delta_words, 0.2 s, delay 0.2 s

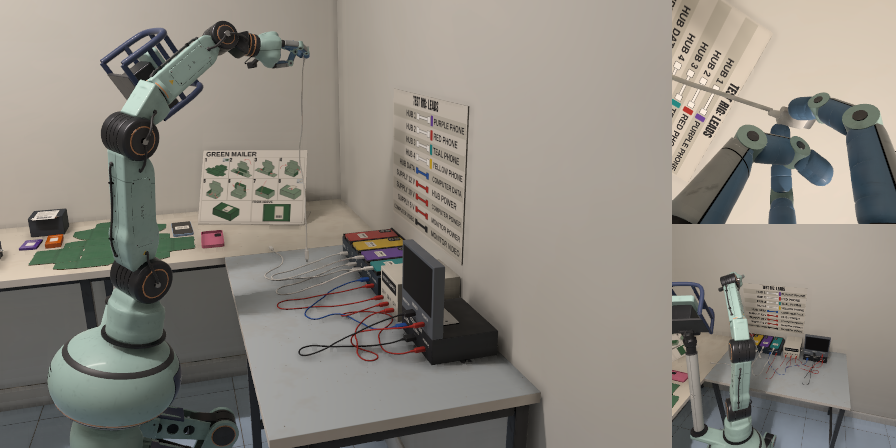R -93 66 1772, 81 22 55, 18 -98 12, 22, tips 0 28 100, 14 5 142, -14 4 141. Base. Camera 710, -1 30 95, 100 2 0

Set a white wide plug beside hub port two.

R left 3 down 10 away 91 ccw 11 close 15t500500500i494499497m506500498 B500500500
